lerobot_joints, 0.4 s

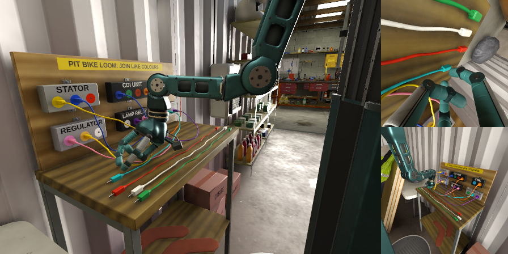R joints -7 9 84 6 -88 -49, 497 148 31, 42 62 -67, 37 55 75, 29, tips 0 29 107, 17 10 153, -17 10 152. Torso joints 806. Base. Camera 203 560 267, 25 -93 -27, -97 -25 -2
{"j1.pos": -7.3, "j2.pos": 8.7, "j3.pos": 84.3, "j4.pos": 6.2, "j5.pos": -87.6, "j6.pos": -48.9, "grip.pos": 20, "thumb_x.pos": 0.0, "thumb_y.pos": 29.3, "thumb_z.pos": 106.7, "index_x.pos": 17.1, "index_y.pos": 9.9, "index_z.pos": 152.5, "middle_x.pos": -17.1, "middle_y.pos": 9.9, "middle_z.pos": 152.4, "t1.pos": 806.2, "forward.pos": 0.0, "left.pos": 0.0, "turn_left.pos": 0.0}

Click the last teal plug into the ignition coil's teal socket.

{"j1.pos": -9.5, "j2.pos": 10.4, "j3.pos": 78.2, "j4.pos": 5.6, "j5.pos": -83.1, "j6.pos": -47.7, "grip.pos": 20, "thumb_x.pos": 0.0, "thumb_y.pos": 29.2, "thumb_z.pos": 106.7, "index_x.pos": 17.4, "index_y.pos": 9.9, "index_z.pos": 152.4, "middle_x.pos": -17.4, "middle_y.pos": 9.5, "middle_z.pos": 152.3, "t1.pos": 806.2, "forward.pos": 0.1, "left.pos": 0.0, "turn_left.pos": 0.0}
